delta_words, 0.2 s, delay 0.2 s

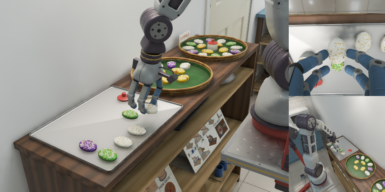R -16 477 867, -15 98 10, -55 0 -83, 32, tips 18 -23 146, 18 25 147, -18 24 146, -18 -23 146. Camera 544, -1 46 89, 100 3 0

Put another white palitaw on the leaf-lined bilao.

R up 2 tipaway 0 close 3t500501500i500498500m500501500r500500500
